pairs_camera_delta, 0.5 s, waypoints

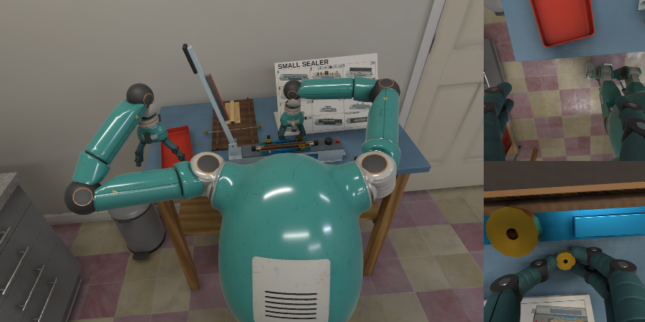R 200 -77 1282, 7 75 66, -100 8 1, 15, tips 0 -17 145, 12 16 146, -12 14 146. L -261 -2 1021, 8 75 66, 99 0 -11, 126, tips 0 75 145, 12 -74 147, -12 -74 147. Base. Camera 826, -8 -75 -66

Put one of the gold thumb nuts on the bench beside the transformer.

R: position x=+1 y=+5 z=+3 rotation rx=+0.1 ry=-0.1 rz=-0.1 grip=-15 thumb thumb_x=+0 thumb_y=+11 thumb_z=-4 index index_x=+0 index_y=-9 index_z=-3 middle middle_x=+0 middle_y=-7 middle_z=-2 | L: position x=+0 y=+0 z=+0 | base forward=+0 left=+0 turn_left=+0.0
